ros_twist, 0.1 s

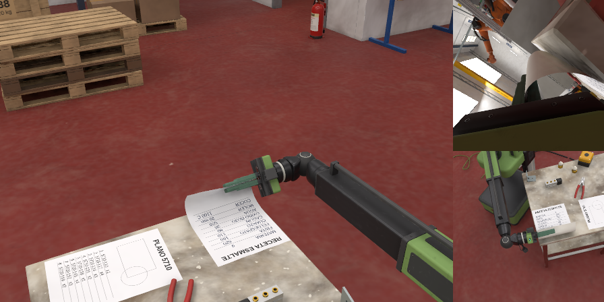R 432 777 875, -71 71 0, -44 -44 -78, 2. Camera -572 418 1611, 81 29 -50, 32 -95 -3

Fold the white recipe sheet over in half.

twist: {linear: {x: -0.111, y: -0.107, z: -0.014}, angular: {x: 0.70, y: -0.78, z: 0.03}}
gripper: {position: 0.000}
